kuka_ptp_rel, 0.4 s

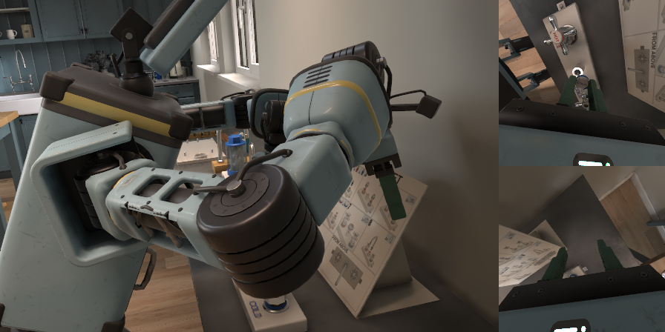R joints 125 67 -74 116 90 -103 71, 466 -355 308, 29 -7 -96, -39 -92 -5, 56. L joints 116 7 -84 102 -79 97 -26, 362 -40 189, -16 3 -99, 84 -53 -15, 23. Torso joints 423. Base. Camera 121 -917 570, 21 93 -29, 97 -24 -7

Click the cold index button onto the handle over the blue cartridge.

R: PTP_REL {A1 0.06, A2 -0.05, A3 0.02, A4 -0.03, A5 0.02, A6 -0.05, A7 0.02}
L: PTP_REL {A1 -2.52, A2 -14.03, A3 1.10, A4 -10.28, A5 -2.91, A6 0.11, A7 -37.55}
L: GRIP(0.2)
